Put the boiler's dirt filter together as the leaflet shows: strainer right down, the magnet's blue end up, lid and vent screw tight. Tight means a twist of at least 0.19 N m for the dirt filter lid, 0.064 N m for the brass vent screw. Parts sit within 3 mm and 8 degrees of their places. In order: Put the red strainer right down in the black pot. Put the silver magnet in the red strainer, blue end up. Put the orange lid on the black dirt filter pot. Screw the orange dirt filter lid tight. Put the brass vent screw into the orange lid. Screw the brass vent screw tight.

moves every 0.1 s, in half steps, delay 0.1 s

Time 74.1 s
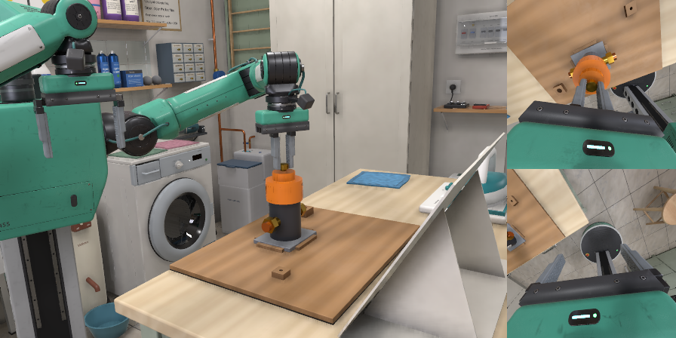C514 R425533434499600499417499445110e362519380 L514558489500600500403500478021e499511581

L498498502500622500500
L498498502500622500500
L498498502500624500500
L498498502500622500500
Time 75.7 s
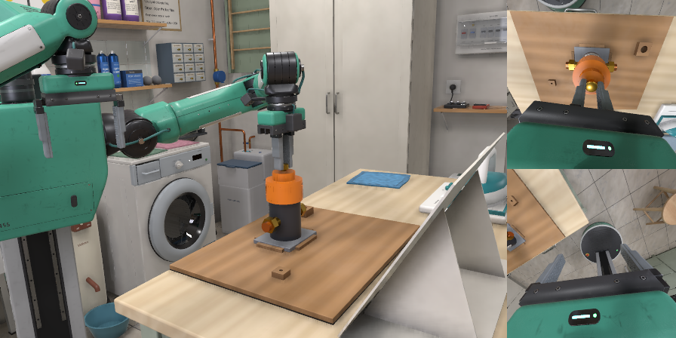C514 R425533434499600499417499445110e362519380 L514558489500600500570500571021e502519580

L498498500500400500500
L496496500500384500500e500490494
L496496500500378500500
L496498500500378500500
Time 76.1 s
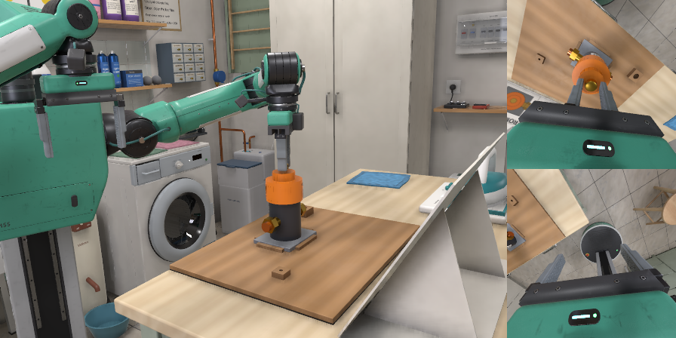C514 R425533434499600499417499445110e362519380 L514558490500600500512500599032e502518581

L498498502500378500500
L496498502500376500500
L496498500500376500500
L496496500502376500500e496478496
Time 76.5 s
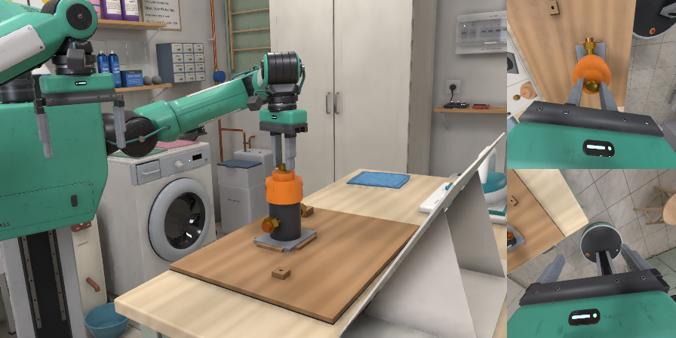C514 R425533434499600499417499445110e362519380 L514559490500600499422500563032e501514581

L498498502502378500500
L498498502500378500500
L498498500498378500500
L496496500500376500500
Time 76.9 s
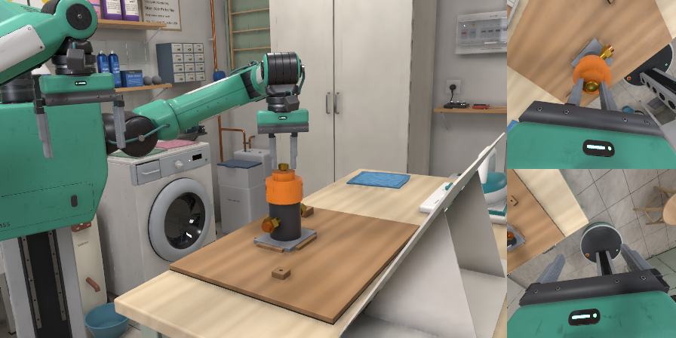C514 R425533434499600499417499445110e362519380 L514559490500600500400500490032e500512581

L496498502500378500500
L496496502500378500500
L496498500500378500500
L498496500500376500500e488464494
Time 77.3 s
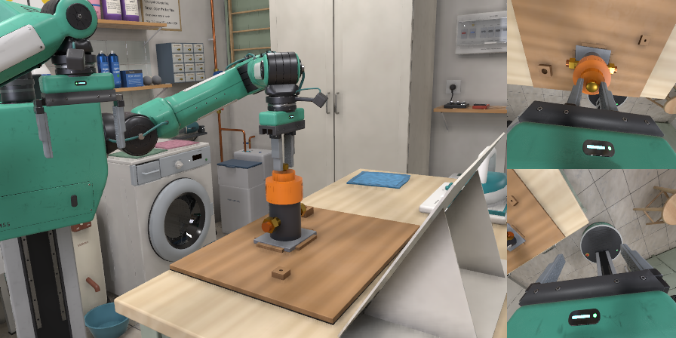C514 R425533434499600499417499445110e362519380 L514558490500600500455500411032e496503581

L498498500500376500500
L496498502500376500500
L496498502500378498500
L496496500500382498500
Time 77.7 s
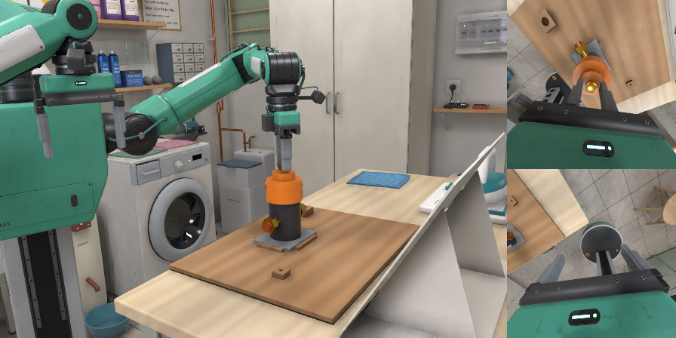C514 R425533434499600499417499445110e362519380 L514559490499600500532501405032e494497580

L498496500500400500500
L498498500498426500478
L498498502498470500500
L496498502500514500500
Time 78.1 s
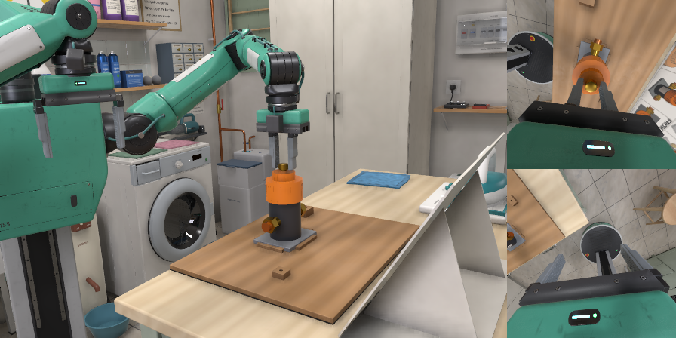C514 R425533434499600499417499445110e362519380 L514558489500600500587500450026e489488578

L498498500500564500500
L498498500500602500500
L498498502500620500500
L498498502500624500500
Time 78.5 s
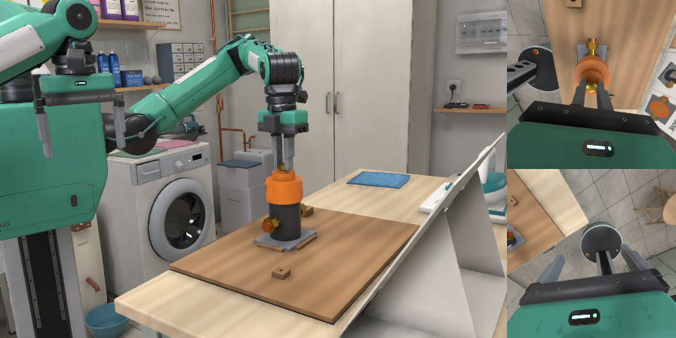C514 R425533434499600499417499445110e362519380 L514559489500600500563500422021e492494580

L498498502500624500500
L498498502500624500500
L498498502500622500500
L498498502500622498500
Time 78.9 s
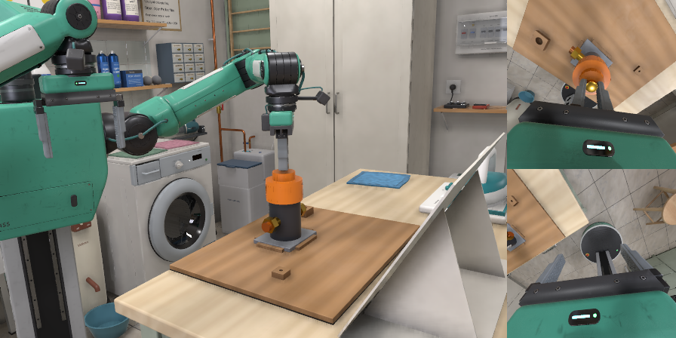C514 R425533434499600499417499445110e362519380 L514559489500600500477500403021e497504581

L498498502500622498500
L498498502500624500500
L498498502500624500500
L498498502500624500500
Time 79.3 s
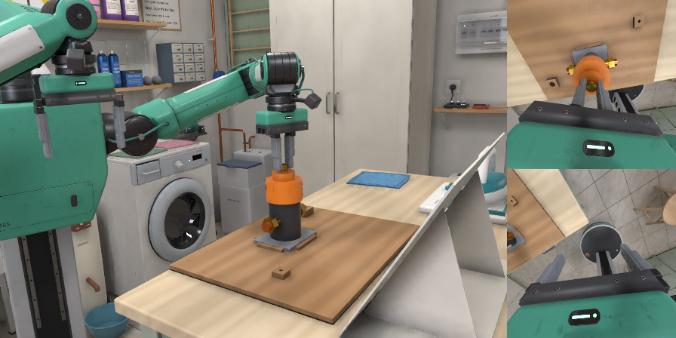C514 R425533434499600499417499445110e362519380 L514559489500600500410500457021e499510581

L498498502500622500500
L498498502500624498500
L498498502500624498500
L498498502500622500500
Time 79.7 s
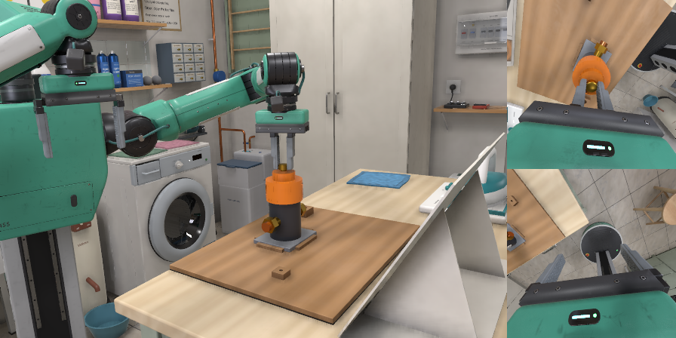C514 R425533434499600499417499445110e362519380 L514559489500600500410500544021e501514581

L498498502500622500500
L498498502500624498500
L498498502500624498500
L498498502500622498500
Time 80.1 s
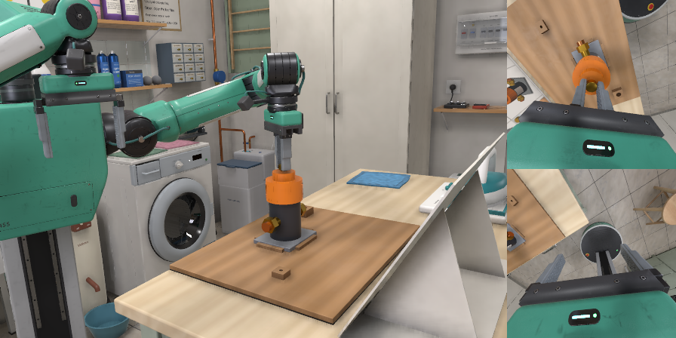C514 R425533434499600499417499445110e362519380 L514559489500600500489500599021e502517581

L498498502500624500500e506512494
L498498502500614500500
L498498502500572498500
L498498502500528498500
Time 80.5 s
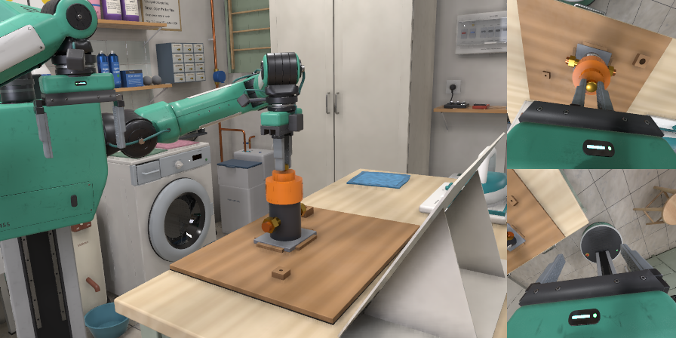C514 R425533434499600499417499445110e362519380 L514559490499600500561500579021e502519580

hold
L498498500500500500500
hold
L498498502500496500515
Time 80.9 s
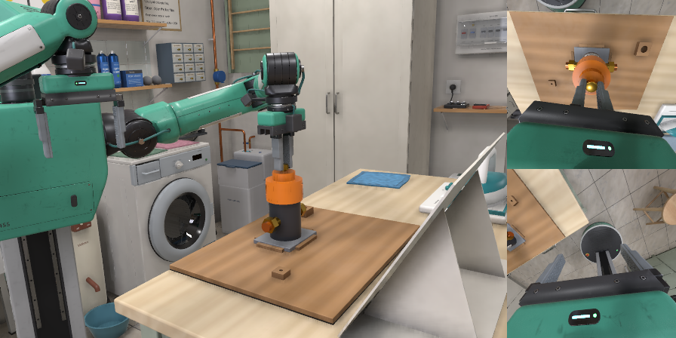C514 R425533434499600499417499445110e362519380 L514559490500600500571500571021e502519580

L498498502500472500511
L498498502500442500500
L498496500500412498500
L496496500500394498500
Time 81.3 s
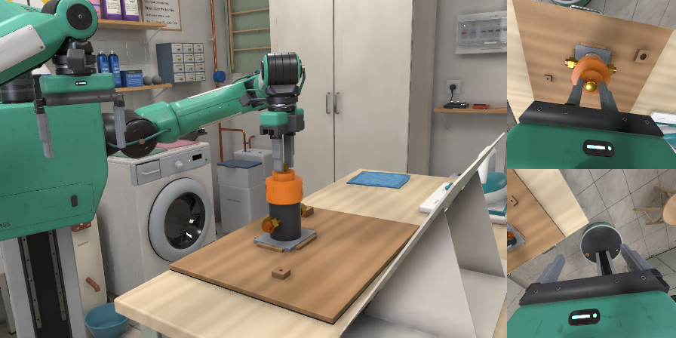C514 R425533434499600499417499445110e362519380 L514559490500600500548500588032e502518581

L496496500500384500500
L496498500500382500500
L498498502500382500500e498490498
L496498502500382500500
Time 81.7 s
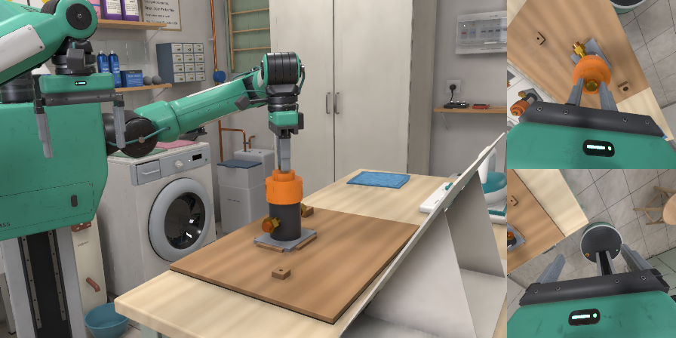C514 R425533434499600499417499445110e362519380 L514559489500600500466500594032e501516581

L496498500500382500500
L496496500500382500500
L496496502500382500500e498490498
L498498502500382500500
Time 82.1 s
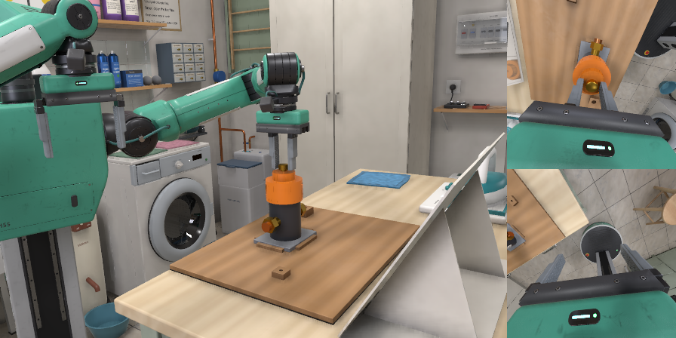C514 R425533434499600499417499445110e362519380 L514559489500600500411500545032e500514581

L498498500500382500500
L498496500500382500500
L496496502500382500500
L496498502500382500500
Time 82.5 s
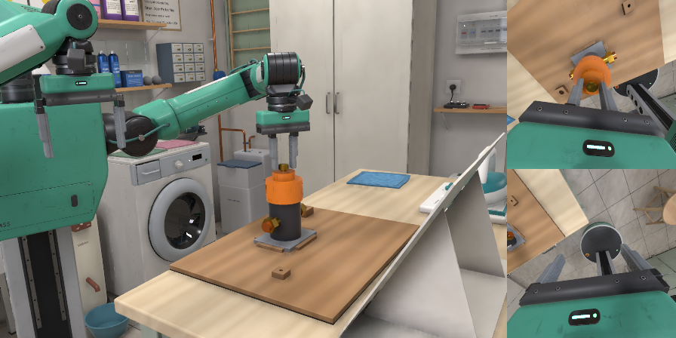C514 R425533434499600499417499445110e362519380 L514559489500600500412500452032e499509581

L496498502500382500500
L498498500500382500500
L498496500500382498500e490468492
L496496500500382498500
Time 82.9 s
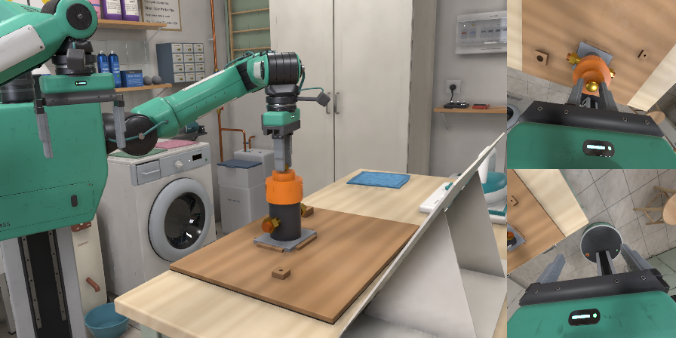C514 R425533434499600499417499445110e362519380 L514559490499600500469500405032e497504581

L496498502500382500500
L496498502498382500500
L498496500498382500500
L496496500500388500500
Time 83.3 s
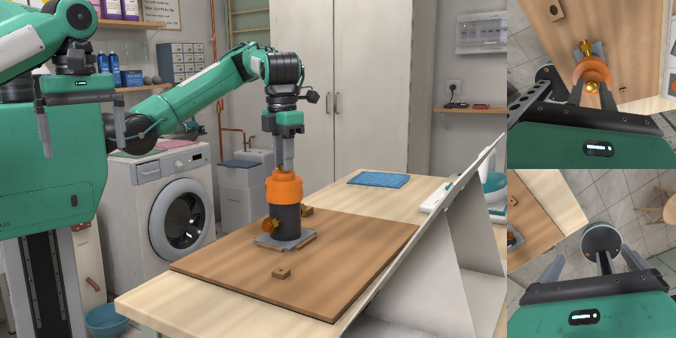C514 R425533434499600499417499445110e362519380 L514559490500600500552500414032e493496580

L498498500500430500500
L498498500500474498500
L498498502
L496498502500500500500
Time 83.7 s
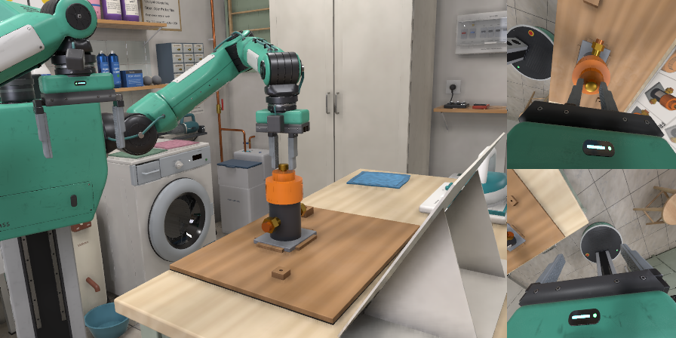C514 R425533434499600499417499445110e362519380 L514558489500600500588500453032e490489579

L496498502500504500478
L496498500500518500500
L494498500500536500500
L496498500500568500500
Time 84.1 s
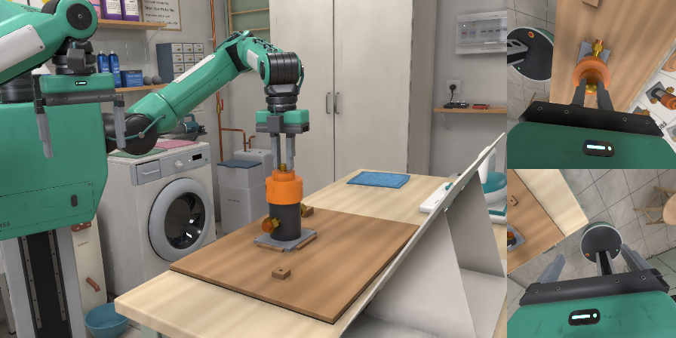C514 R425533434499600499417499445110e362519380 L514559490500600500584500445021e491491579

L494498500500598500500
L494498500500612500500
L494498502500614500500
L494498502500614500500
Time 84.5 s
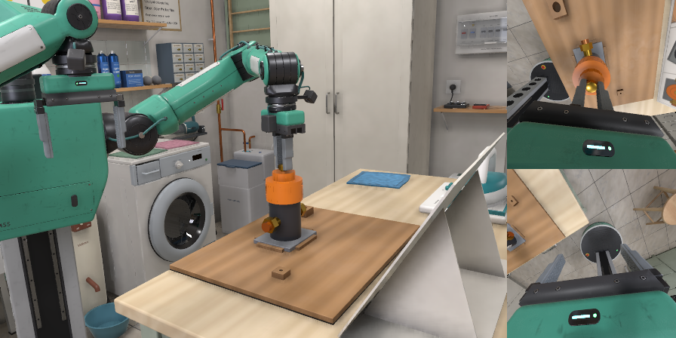C514 R425533434499600499417499445110e362519380 L514559490500600500530500405021e495500581

L494498502500616502500
L494498502500614502500
L494498502502614500500
L494498502502614500500
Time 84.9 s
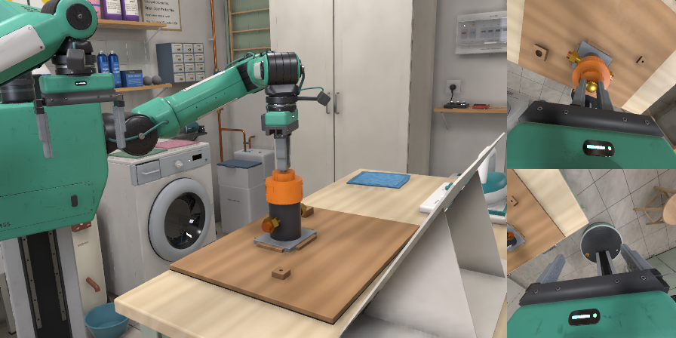C514 R425533434499600499417499445110e362519380 L514559489500600500459500409021e498507581

L494498504500614500500
L494498504500614500500
L496498504502614500500
L496498504502614500500
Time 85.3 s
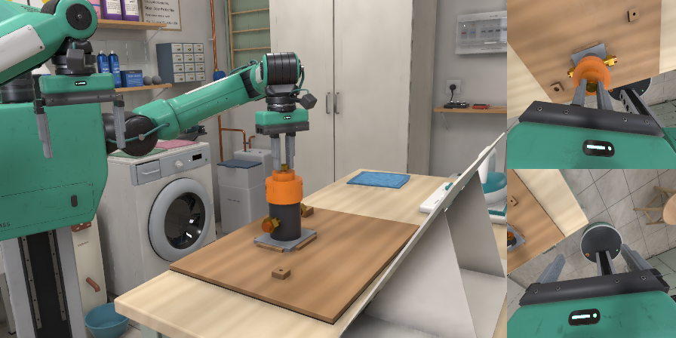C514 R425533434499600499417499445110e362519380 L514559489500600499402500479020e500513581

L496498504502616500500
L496498504502616500500
L496498504502614500500
L498498504500614498500
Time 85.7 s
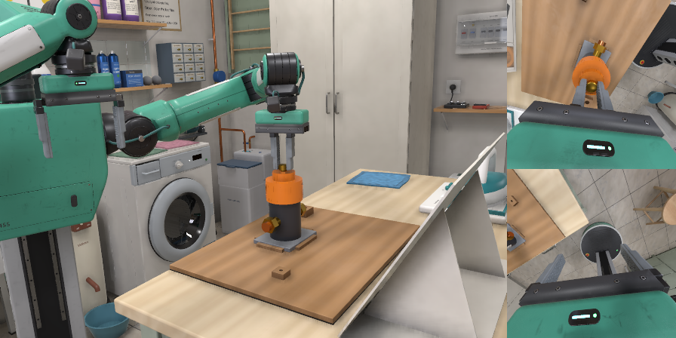C514 R425533434499600499417499445110e362519380 L513559489500600500413500549020e501515581

L498498504500614498500
L498498504500614500500
L498498502500490500500
hold
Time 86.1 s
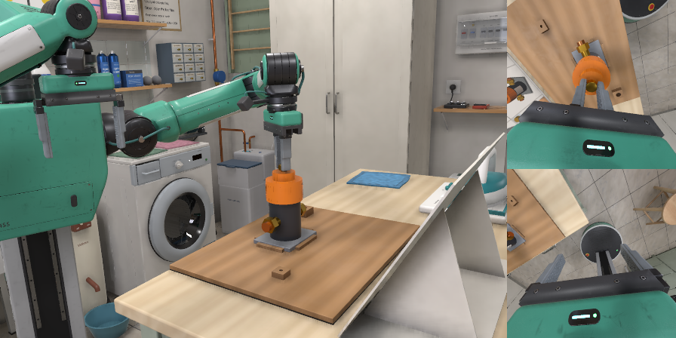C514 R425533434499600499417499445110e362519380 L514559489500600500476500597021e501517581

hold
hold
hold
L496498502500516500500
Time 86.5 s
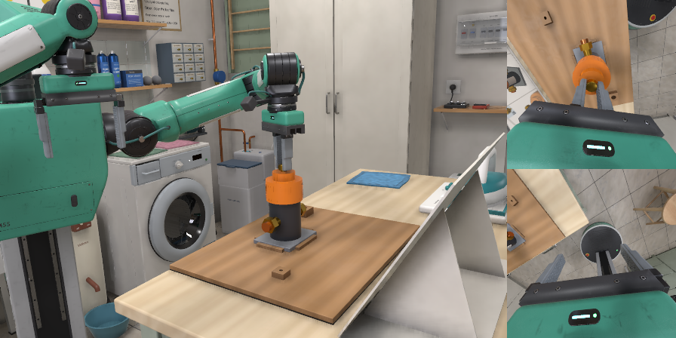C514 R425533434499600499417499445110e362519380 L514559489500600500454500589020e501516581

L496498500500532500500
L496498500500536500500
L496498502500534498500
L496498502500530498500
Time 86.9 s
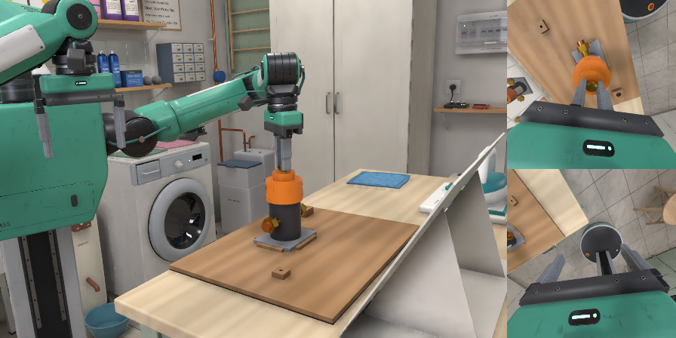C514 R425533434499600499417499445110e362519380 L514559489499600500470500595021e501516581

L496498500500524500500
L496498500500514500500
L496498500500506500500
hold
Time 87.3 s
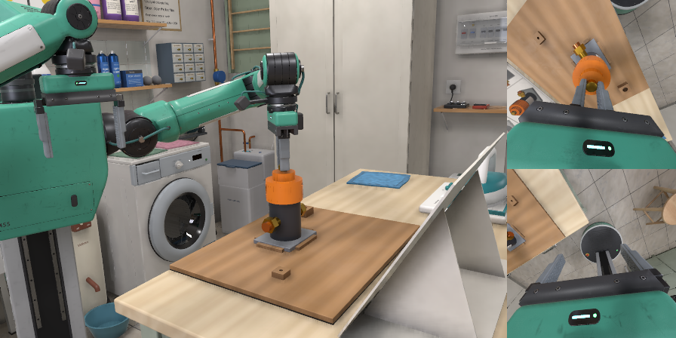C514 R425533434499600499417499445110e362519380 L513559489500600500486500599021e501516581

hold
L496496502498500500514
L496494502498500500511
L496490500
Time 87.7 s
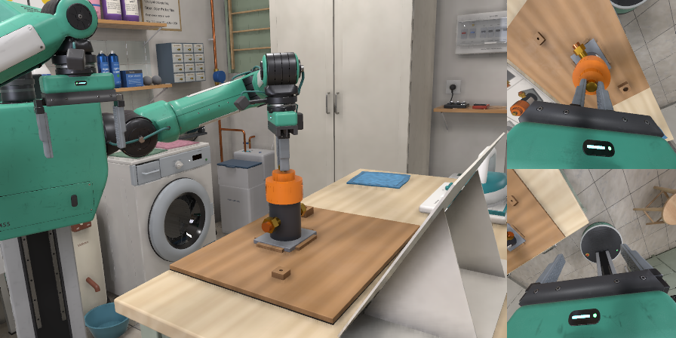C514 R425533434499600499417499445110e362519380 L513559489500600499487501599032e501517581

L496488500
L496478500
L496464504500500500525
L486442512
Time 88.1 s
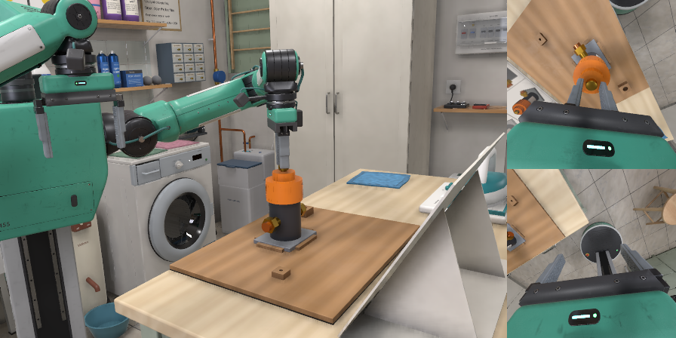C514 R425533434499600499417499445110e362519380 L513555489500600499487501599032e501515581

L472428520
L454428535
L441440547
L433458557e486524530
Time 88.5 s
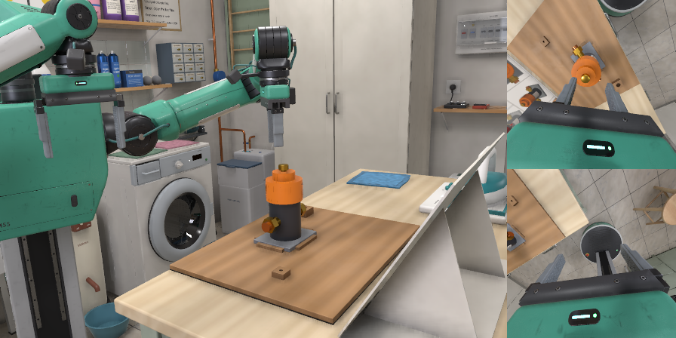C514 R425533434499600499417499445110e362519380 L508543493500600499487501599057e499514583

L431474559e486530532
L439488549e492534522
L451500537e498536514
L460508529e492522516
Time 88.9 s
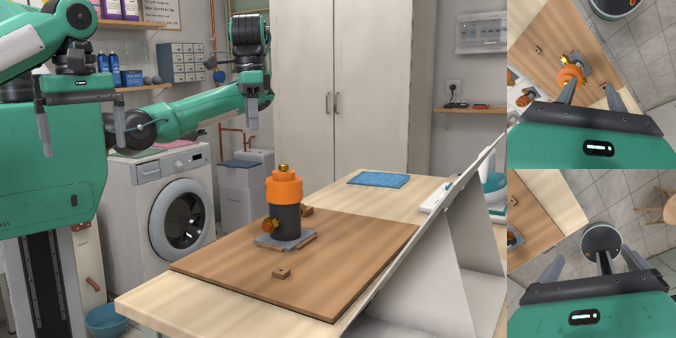C514 R425533434499600499417499445110e362519380 L496537505500600498487502599057e497522589

L472512522e490514514
L480514518e490512514
L488510510e496508504
hold
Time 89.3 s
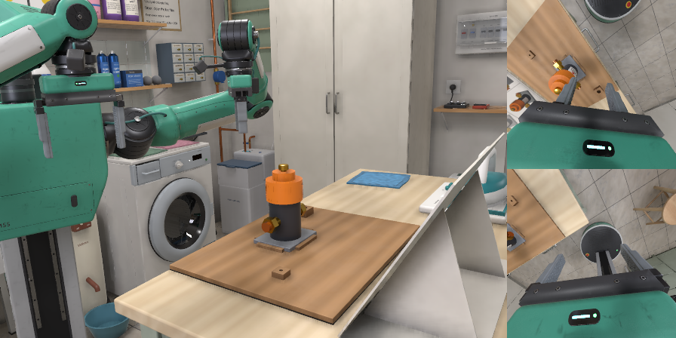C514 R425533434499600499417499445110e362519380 L490539509500600499487501599057e496526593

hold
hold
hold
hold
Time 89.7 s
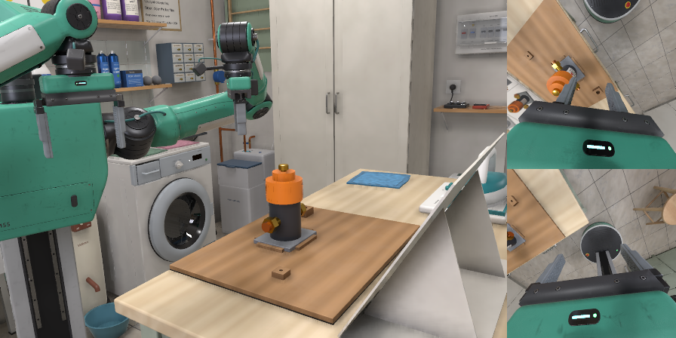C514 R425533434499600499417499445110e362519380 L490540510500600499487501599057e496526593

hold
hold
hold
hold
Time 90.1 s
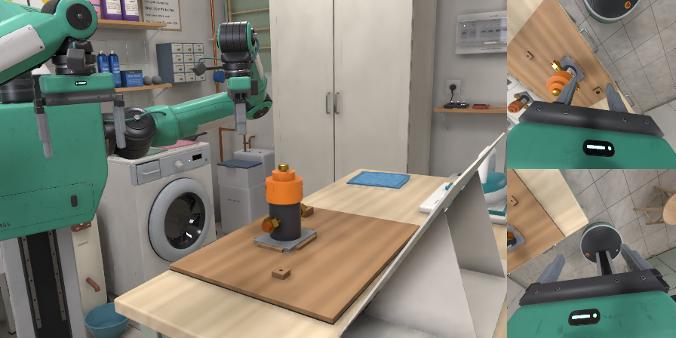C514 R425533434499600499417499445110e362519380 L490540510500600499487501599057e496526593

hold
hold
hold
hold
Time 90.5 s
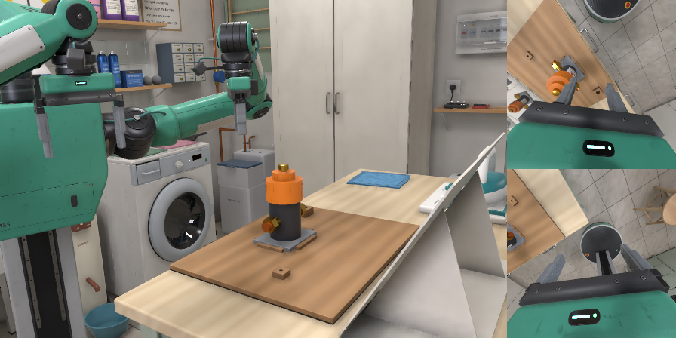C514 R425533434499600499417499445110e362519380 L490540510500600499487501599057e496526593

done
